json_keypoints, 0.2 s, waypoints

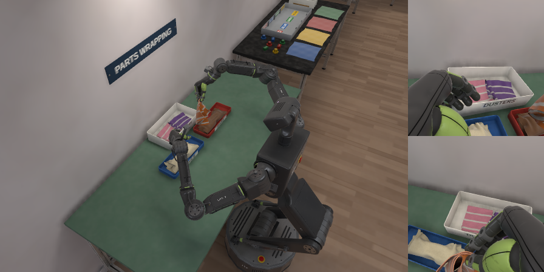R 549 -66 347, -20 53 -83, 97 0 -24, 0, tips 14 39 125, 21 53 126, 4 51 126, -13 47 122, -28 49 109. L 528 133 249, 0 -78 -62, -100 0 0, 57, tips 15 -11 125, 21 -83 125, 4 -83 125, -13 -84 122, -27 -85 109. Base. Camera -171 995 1407, 38 -57 -73, -84 -54 -1
{"right": {"points": [573.2, -129.3, 446.5, 539.0, -66.2, 349.8, 558.4, -66.1, 345.1], "thumb": [13.6, 39.0, 125.3], "index": [21.5, 52.7, 126.4], "middle": [4.1, 51.0, 126.1], "ring": [-12.8, 46.5, 121.9], "little": [-27.8, 49.1, 109.3]}, "left": {"points": [527.8, 226.8, 323.2, 489.1, 132.9, 248.6, 566.3, 132.8, 248.6], "thumb": [14.8, -10.6, 124.6], "index": [21.0, -82.6, 125.3], "middle": [3.8, -83.1, 125.3], "ring": [-12.7, -83.5, 121.9], "little": [-27.3, -85.4, 108.8]}, "base": [0.0, 0.0, 0.000]}

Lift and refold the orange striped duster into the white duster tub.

{"right": {"points": [572.9, -129.2, 446.6, 538.8, -66.0, 350.0, 558.2, -66.0, 345.2], "thumb": [17.3, 61.4, 116.9], "index": [19.9, 39.2, 121.2], "middle": [4.5, 45.1, 123.2], "little": [-27.7, 49.6, 109.3]}, "left": {"points": [527.7, 226.9, 323.2, 489.0, 132.9, 248.6, 566.2, 132.8, 248.6], "thumb": [14.9, -10.7, 124.6], "index": [21.0, -82.8, 125.3], "ring": [-12.6, -83.7, 121.9], "little": [-27.0, -85.0, 108.8]}}
